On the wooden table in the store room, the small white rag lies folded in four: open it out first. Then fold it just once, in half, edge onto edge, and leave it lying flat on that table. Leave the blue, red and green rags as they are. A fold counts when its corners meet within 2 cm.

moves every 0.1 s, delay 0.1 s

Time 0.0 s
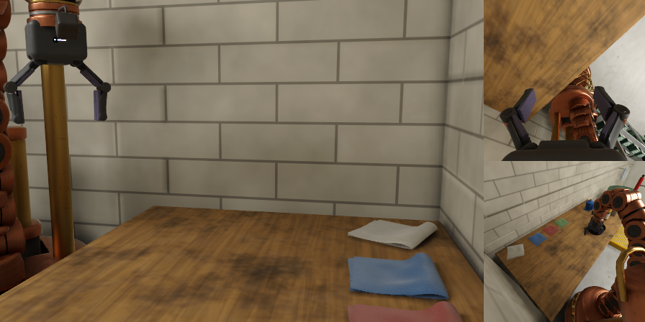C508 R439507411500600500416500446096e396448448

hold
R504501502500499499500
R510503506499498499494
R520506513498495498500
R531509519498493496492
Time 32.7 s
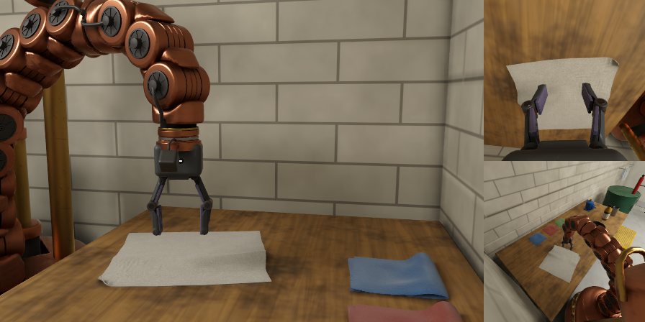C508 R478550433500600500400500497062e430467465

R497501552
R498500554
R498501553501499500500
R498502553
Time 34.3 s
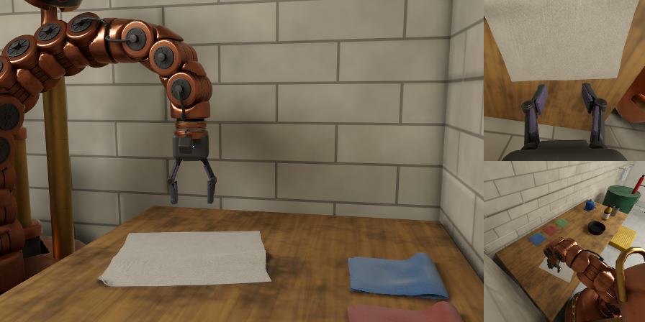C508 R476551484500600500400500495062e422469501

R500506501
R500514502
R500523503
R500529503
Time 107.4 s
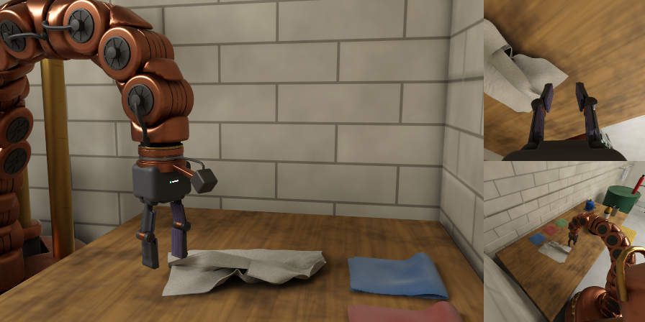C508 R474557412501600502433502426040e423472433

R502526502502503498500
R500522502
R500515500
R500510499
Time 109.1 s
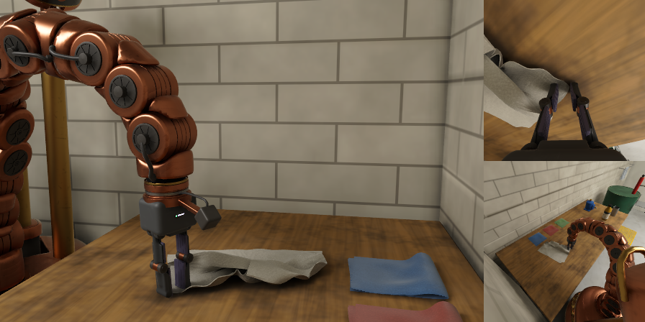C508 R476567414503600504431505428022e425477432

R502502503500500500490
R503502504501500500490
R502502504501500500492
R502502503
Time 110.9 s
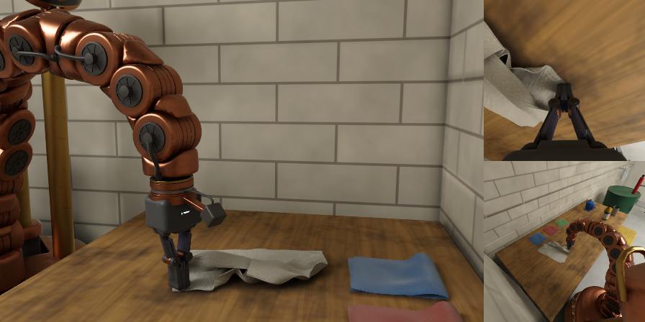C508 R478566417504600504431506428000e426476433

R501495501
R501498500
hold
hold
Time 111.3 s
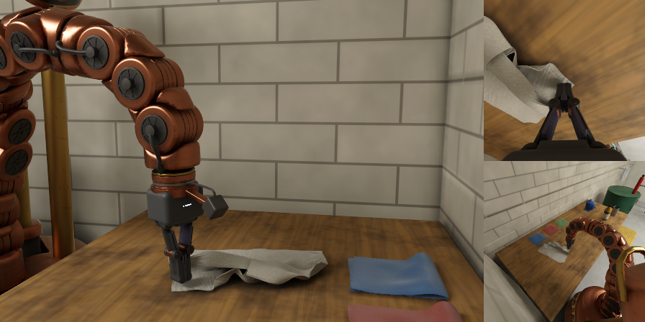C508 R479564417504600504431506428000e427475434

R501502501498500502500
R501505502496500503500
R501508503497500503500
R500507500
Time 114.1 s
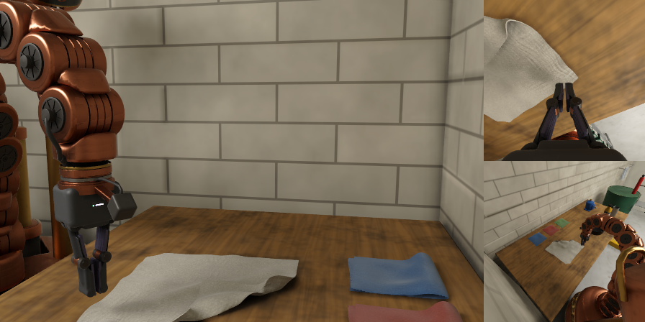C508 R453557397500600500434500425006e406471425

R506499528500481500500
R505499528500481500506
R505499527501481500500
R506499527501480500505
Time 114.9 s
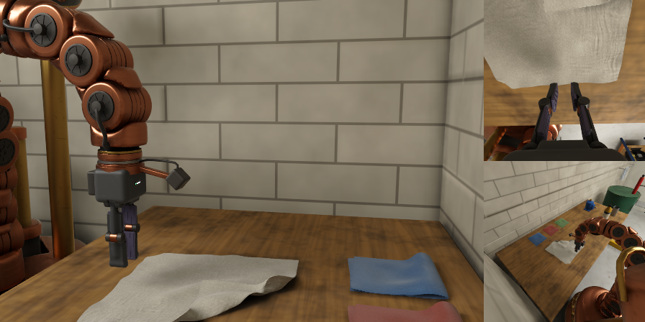C508 R458557421500600500486500401025e406469435

R506499527500481500500
R506499527501480500505
R505499527501480500500
R505500528500481500506
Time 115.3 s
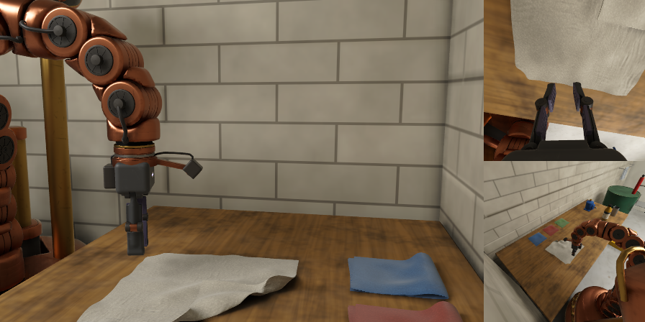C508 R461556432500600500515500401033e407468440

R505500528500481500500
R505500528501481500505
R505500526501481500500
R505499524501483500500
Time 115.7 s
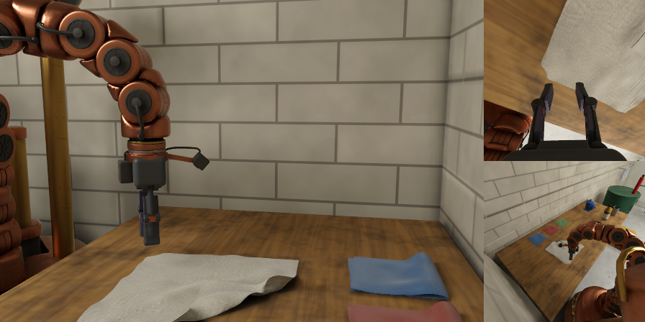C508 R463556444500600500541500409041e409468445

R504499518500487500500
R502499512500492500500
R501500506501496500500
hold
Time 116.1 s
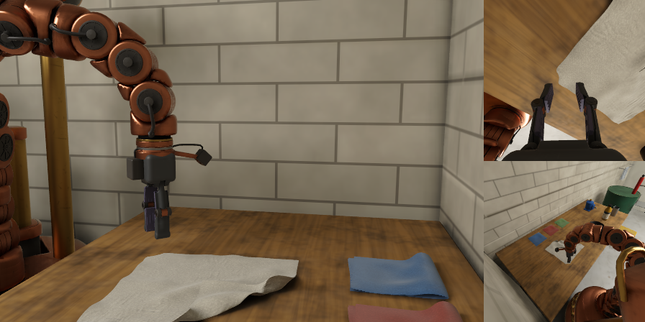C508 R464556450499600500553500415041e411468447

hold
hold
R504503497500499500489
R508507494500497500475
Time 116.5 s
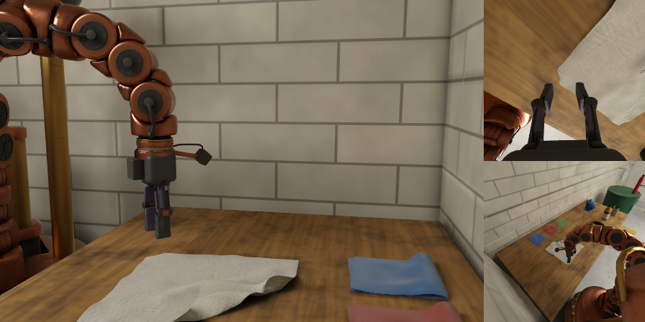C508 R465556449499600500554501416041e411468447

R511511492500495500500
R511512493500495499471
R510516493500496499500
R508519494499497500500
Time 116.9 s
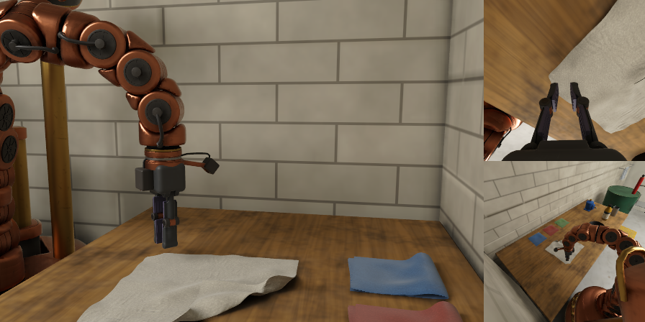C508 R469562446500600501559501420012e416472444

R505517497
R501512501
R495506505500499499500
R491502512
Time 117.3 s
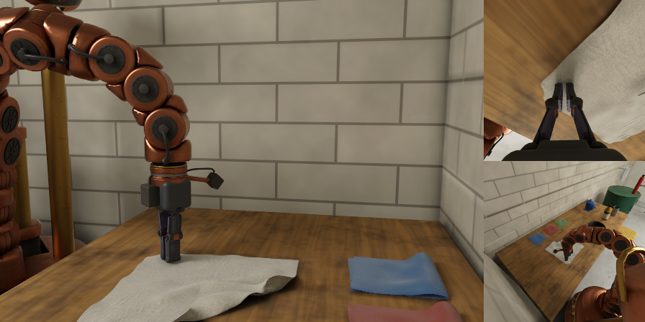C508 R470567446499600500561500421006e418474444

R486501520e489498506
R482501527500499500500
R479501530
R479501530501498501500
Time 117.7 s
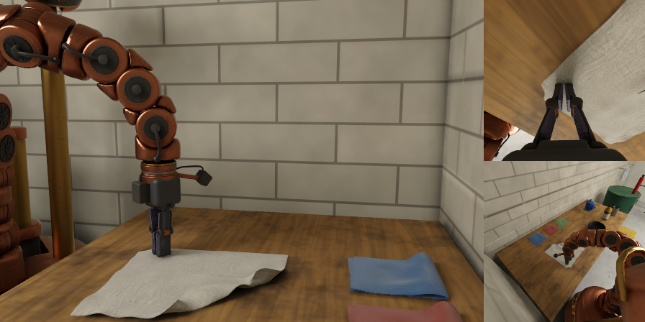C508 R463567456500600499562499422005e413472449

R479501530
R478501531501498500500
R478500531
R479501531
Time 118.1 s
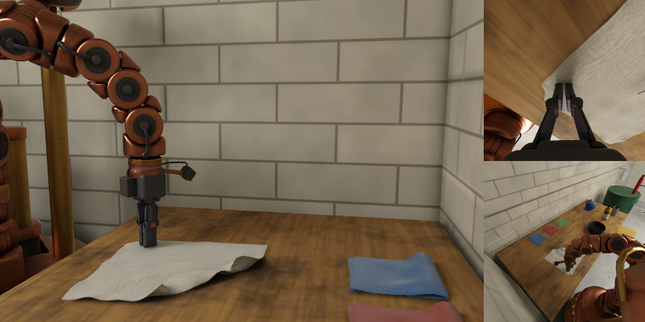C508 R454567469501600500564499423005e407469456

R479501531501499501500
R479500531501498501500
R478500531501498501500
R478501531
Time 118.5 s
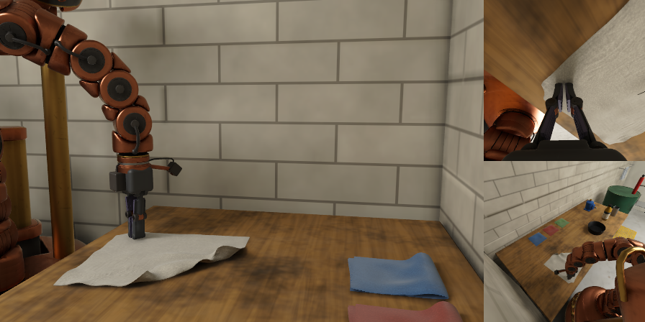C508 R445567482500600500566500424005e402467464

R479500530500499500500
R481500529500498500500
R484501524
R488501516501499501500
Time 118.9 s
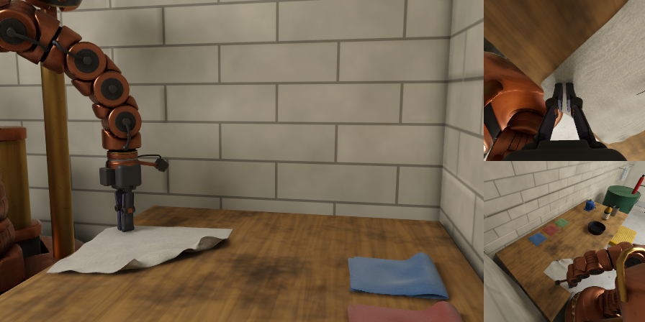C508 R437567493500600499567499426006e397465472

R493500508
R498500503
hold
hold
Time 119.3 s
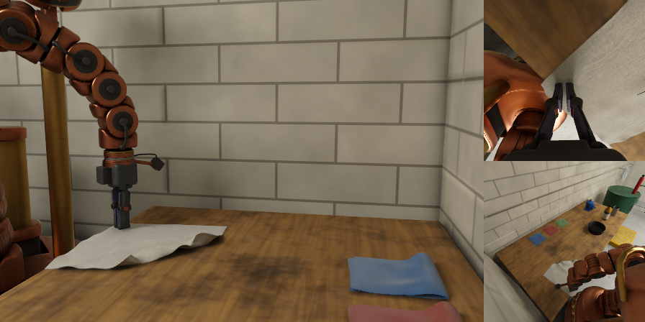C508 R435567496500600500567500426006e396465473

R500501500
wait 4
R497500501
R494500503
R493500504
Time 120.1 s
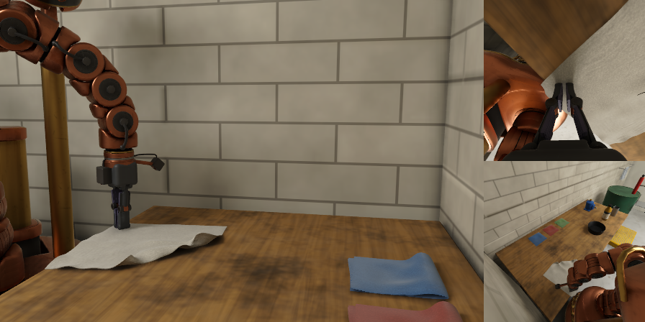C508 R434567496500600500567500426006e395465473

R494500503
R496500502
hold
hold
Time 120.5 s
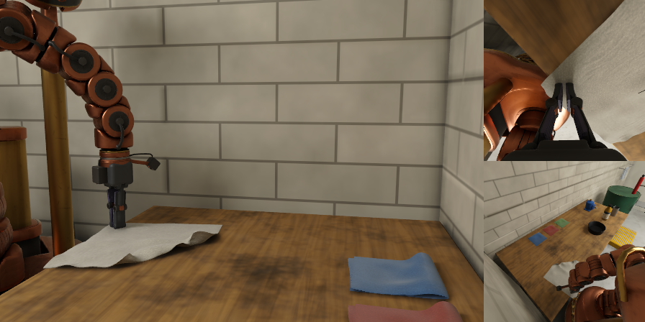C508 R432567497500600500567500426006e394465474

hold
R500494500
R501486499500500500504
R504477495
R509474488500501500514
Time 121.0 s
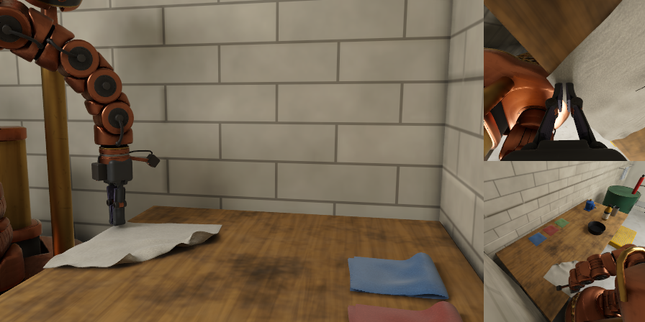C508 R433563497500600500567500426008e392463472

R518480475500503500500e504497480
R528489464500504500517
R531495459500504501500
R531496459499504500514
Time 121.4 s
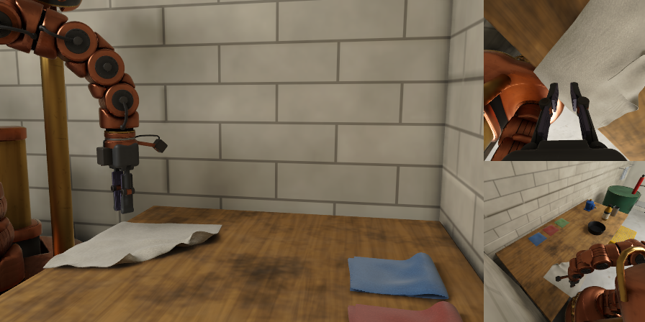C508 R441555486499600501564501423028e396463462

R529497461499504500500
R525498465499504500509
R520497473
R513499482499501499500
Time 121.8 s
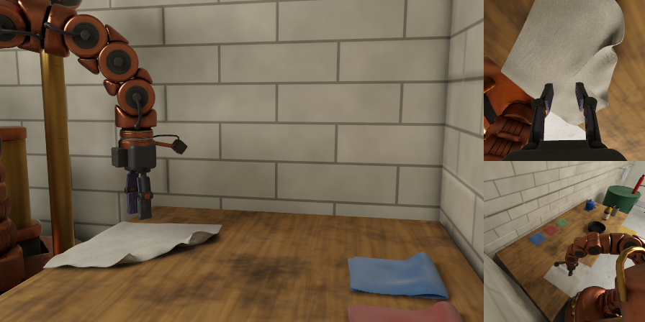C508 R454553469499600501560502420042e402464455

R506500492
R502500497
R501500499499501500500
hold
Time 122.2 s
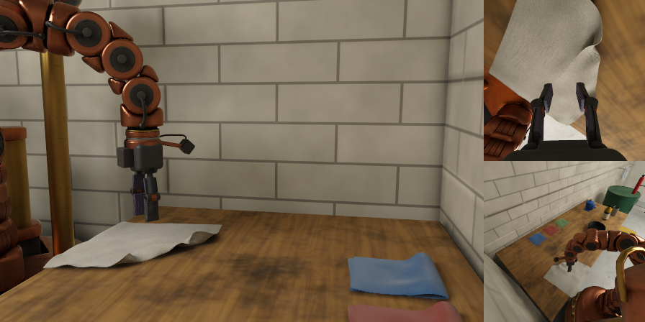C508 R455554467500600501560501420042e403464455

hold
R499504501500498499500
R499509502500496499497
R499517502499494500500
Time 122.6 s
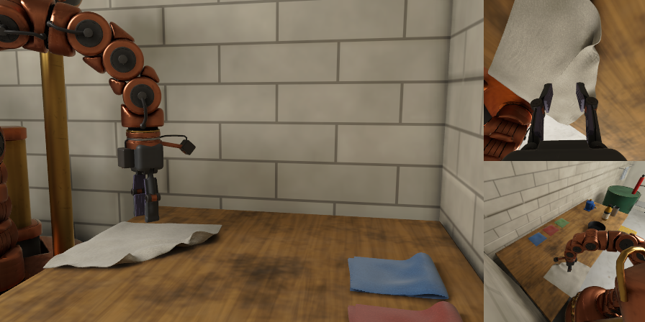C508 R455555468500600500560500420042e403465455

R499523502499494500500
R499523502500496500500
R500518500500498499500
R500513499
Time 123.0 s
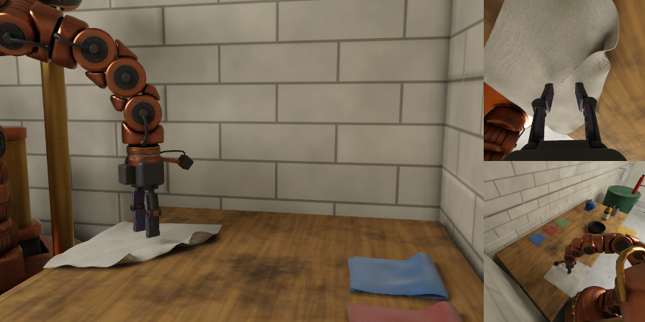C508 R455564468500600500566500425039e407468455

R499509500
R499505501
hold
R500500500
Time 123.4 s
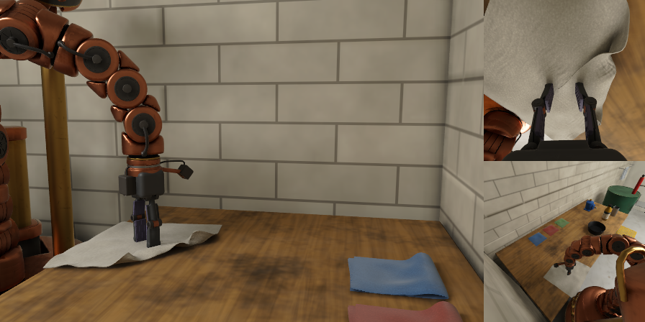C508 R455567468501600499566499425039e407469456

hold
hold
R501500499500500500493
R502500498500500500490
R502500497500500500490
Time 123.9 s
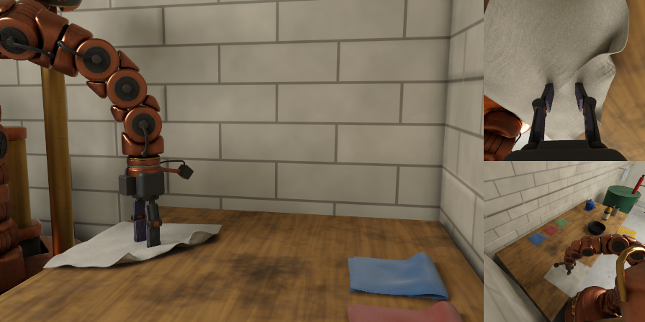C508 R455567468501600499566499425033e408469455

R502500497500500500490
R502500497500500500490
R503501497500500500490
R503501497
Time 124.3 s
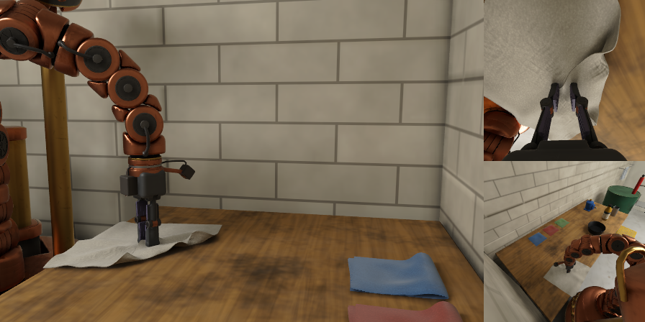C508 R457567466501600499566499425015e408469455

R502501497500500500492
R502501497500500500493
R503501497
R503500497e502503495
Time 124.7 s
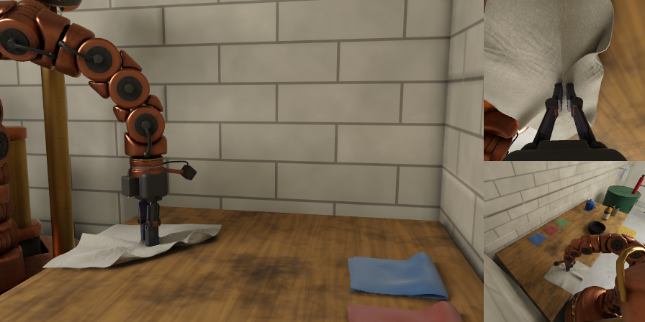C508 R457567465501600499566499425006e409470454

R502500497
hold
R501500499
R501500499500500500495
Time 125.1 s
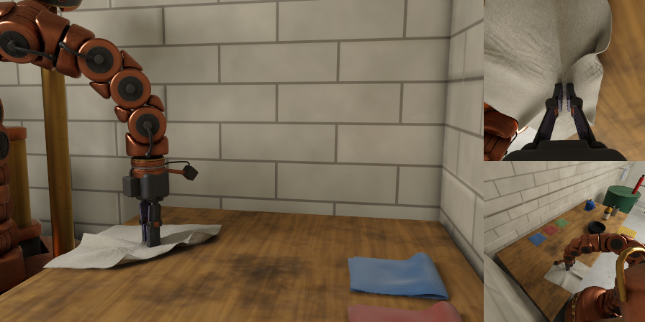C508 R458567465501600499566499425006e409471453

hold
hold
hold
hold
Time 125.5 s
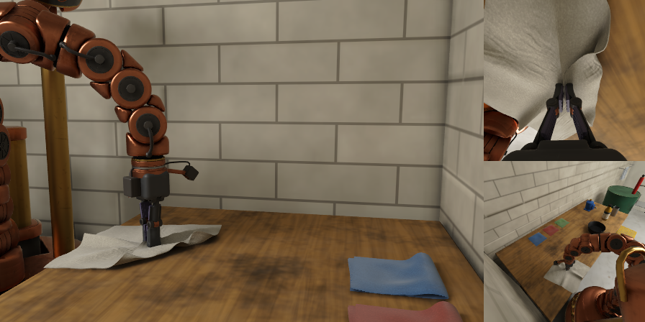C508 R458567465501600499566499425003e409471453

hold
hold
R500497500
R501493499
R502490498
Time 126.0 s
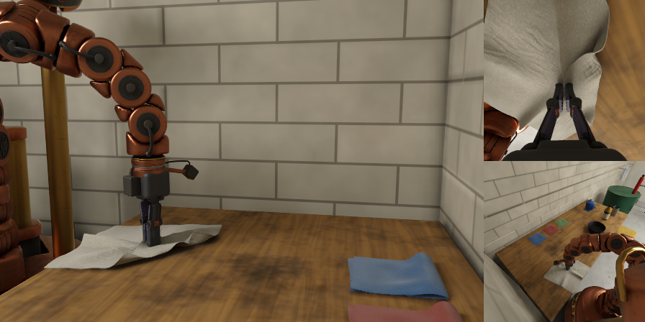C508 R458565464501600499566499425003e409470453

R502491497
R501495498
hold
hold
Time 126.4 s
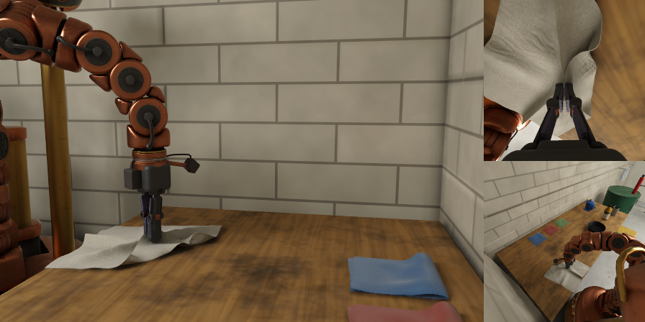C508 R459563464501600499566499425003e409469452

hold
R499504501
R498508502
R497509503
R498507502500500500510
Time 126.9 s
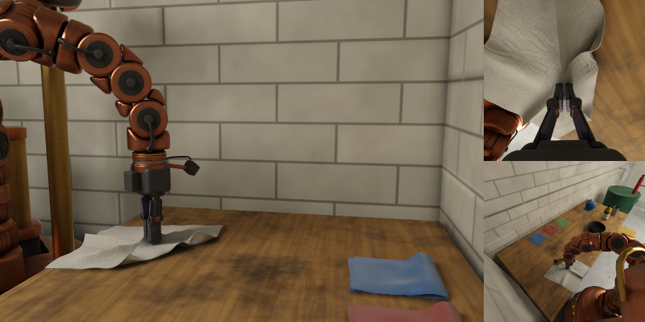C508 R458565464501600499566499425003e409470453

R498504502500500500509
R497502503500500500513
R496501504
R497501503500500500511
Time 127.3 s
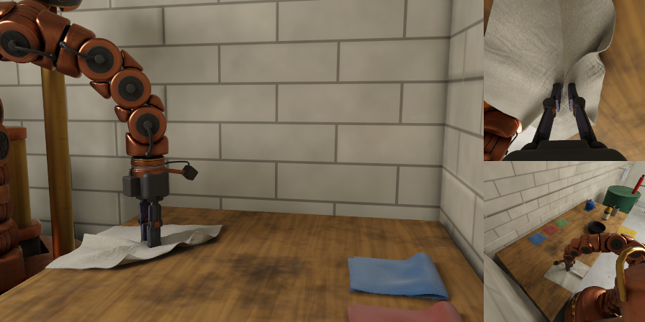C508 R457567465501600499566499425015e409470454

R498500503
R498500503500500500508
R497501503
R497501502
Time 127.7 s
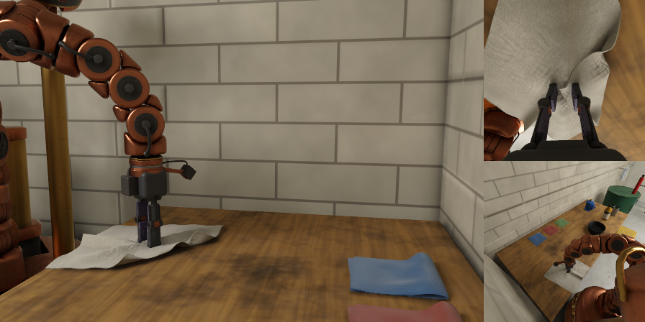C508 R456567467501600499566499425030e408470454

hold
hold
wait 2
R499501502501500500507
R498501503501500500514
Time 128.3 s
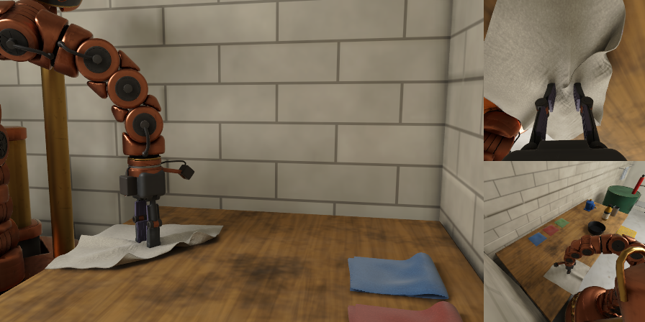C508 R456567467501600499566499425031e408470454

R497501504
R497501503
hold
hold
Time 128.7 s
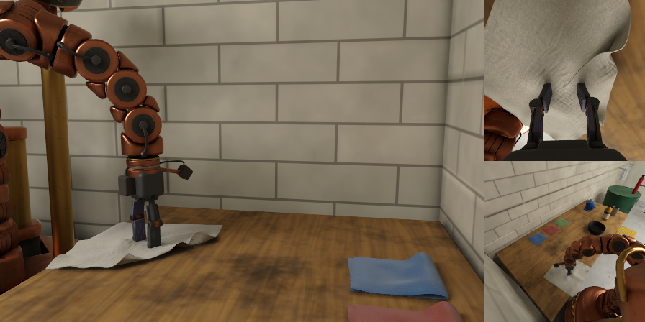C508 R455567469501600499566499425045e407470455

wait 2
R500499500500500500490
R501499499500500500490
R502499498500500500490
R503500497500500500489
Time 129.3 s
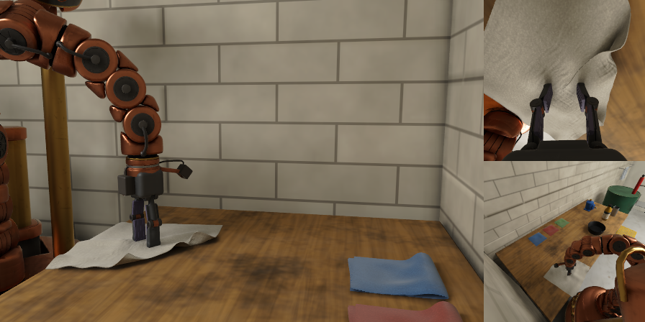C508 R455567468501600499566499425037e407470455

R503500497500500500489
R503500496
R502500497500500500494
R502500497
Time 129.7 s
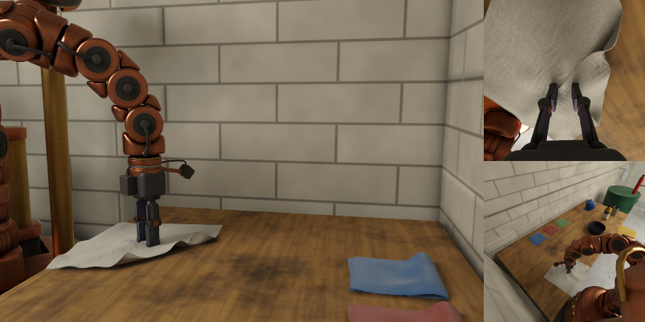C508 R456567467501600500566499425023e408470454

hold
R501500499
hold
hold
hold
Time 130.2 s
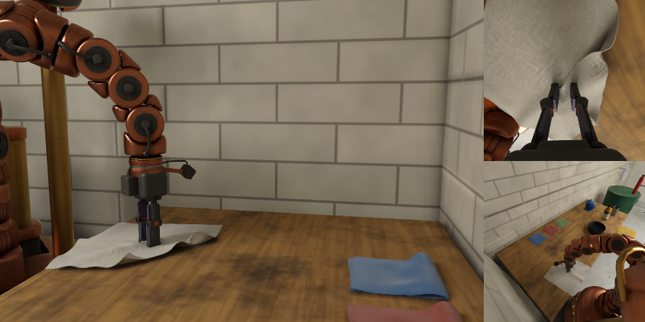C508 R457567466501600499566499425019e408470454

R501500498500500500492
R502500497500500500491
R502500497
R502500498500500500493
R502500497
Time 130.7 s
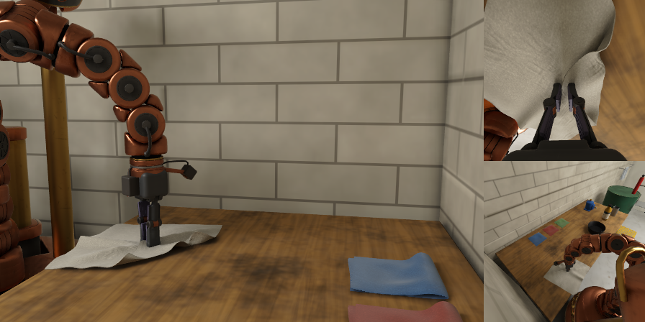C508 R457567465501600500566499425009e409470453

R502500497
hold
hold
R500500500500500500495
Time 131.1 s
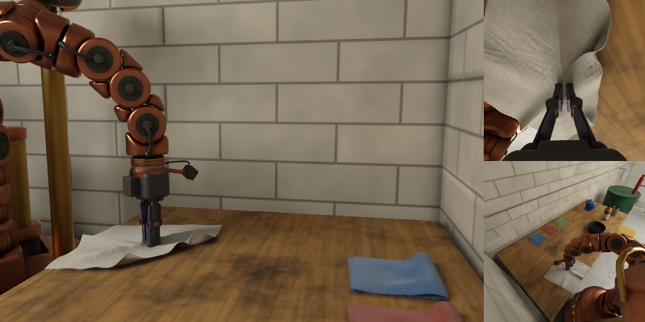C508 R458567465501600500566499425005e409470453

hold
hold
hold
R500499500
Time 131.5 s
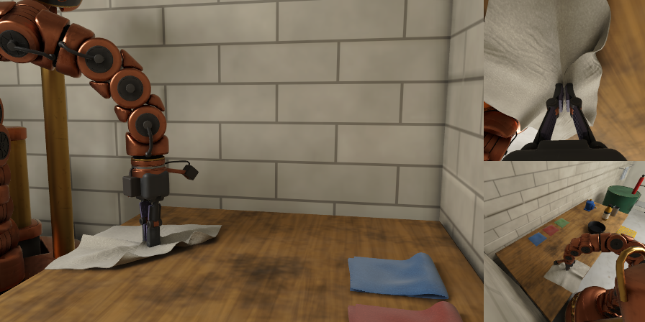C508 R458567465501600500566499425003e409470453

R501496499
R501492499
R502491498
R502491498
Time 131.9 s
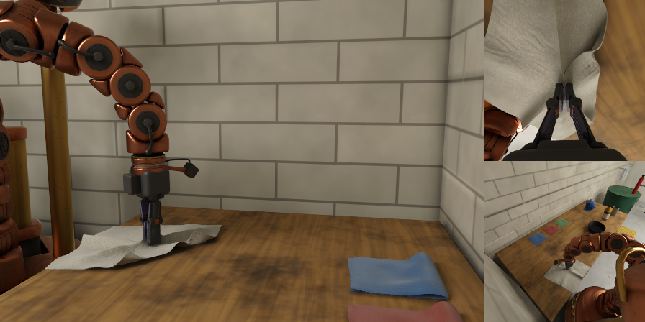C508 R458564464501600500566499425003e409469452

R501495498
hold
hold
hold
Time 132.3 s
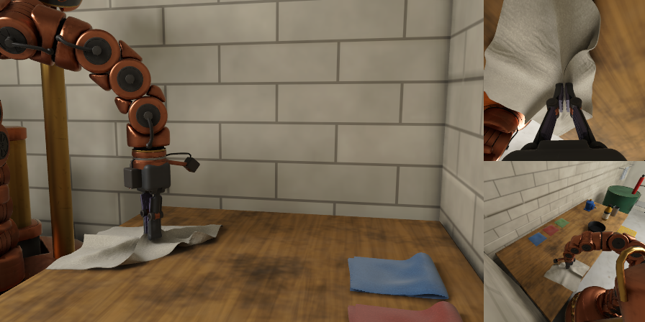C508 R459563464501600500566499425003e408469452

R499505501
R498509502
R498510502
R498508502500500500510
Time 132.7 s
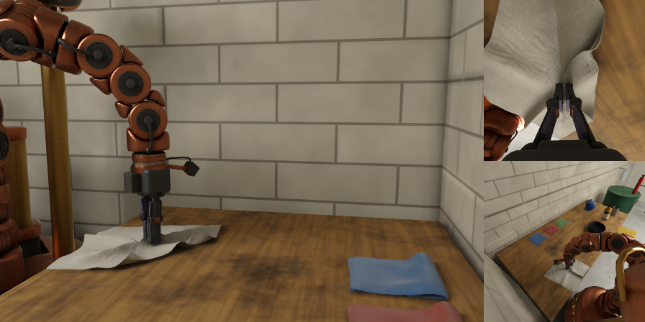C508 R458566464501600499566499425003e409470453

R497505503499500500509
R497502504499500499515
R497501504
R497501503500500500514
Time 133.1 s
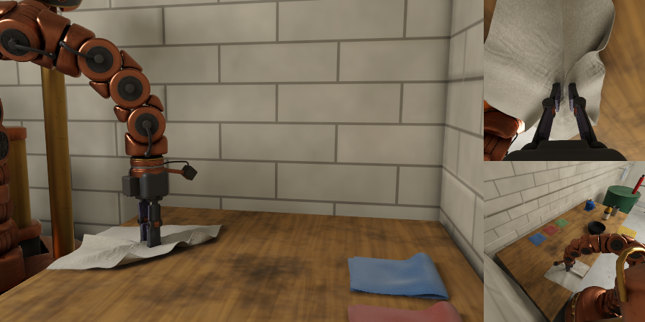C508 R457567466501600498566498425019e409470454

R497501503
R497501504500500500511
R496501504
R496501504501500500512
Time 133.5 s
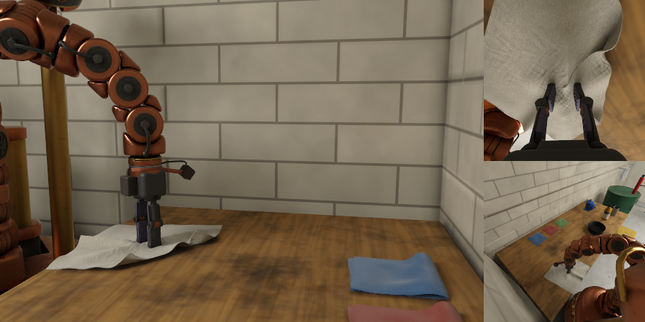C508 R456567467501600498566498425036e408469456

R497501504
R497501503500500500511
R499501501
R501501498500500500513
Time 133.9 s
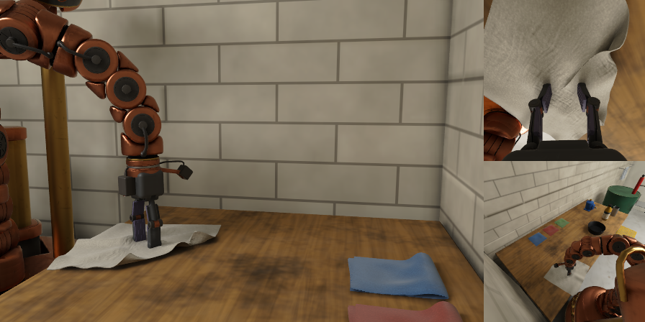C508 R455567468501600498566498425051e407469456

R503501496
R503502496500500500513
R503502496
R503502496500500500511
